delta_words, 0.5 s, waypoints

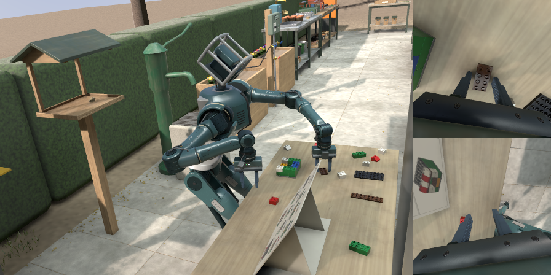R 100 780 1355, 1 100 0, -99 1 15, 46. L 492 901 1651, 0 100 1, 99 1 -12, 46. Base. Camera 917, -4 38 93, 99 10 0

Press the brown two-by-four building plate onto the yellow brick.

L down 3 tipaway 0 close 42 B500500500
